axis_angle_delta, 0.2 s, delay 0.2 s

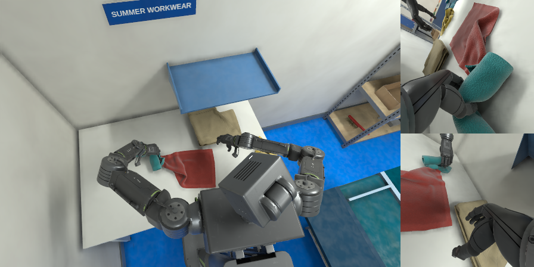R 458 -82 128, 0 0 -100, 73 68 0, 61, tips 12 2 105, 18 76 105, 3 76 105, -10 77 102, -23 78 91. L 501 331 43, 23 16 -96, -8 99 14, 22, tips 13 -22 104, 18 -57 105, 3 -56 105, -10 -51 102, -23 -53 92. Base. Camera 2 187 1214, 45 -12 -88, -15 -99 6

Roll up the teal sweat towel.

right position: 0.0 0.0 0.0; rotation: 0.99 -0.12 -0.03 0.1; gripper: 6.1; thumb: 0.0 0.0 0.0; index: 0.0 -0.1 0.0; middle: 0.0 -0.1 0.0; ring: 0.0 -0.1 0.0; little: 0.0 0.0 0.0
left position: 0.5 -0.4 0.0; rotation: 0.17 -0.01 -0.99 3.7; gripper: 2.1; thumb: 0.0 0.0 0.1; index: 0.0 0.0 0.0; middle: 0.0 0.0 -0.1; ring: 0.0 0.0 0.0; little: 0.0 0.0 0.0
base: 0.0 0.0 0.0
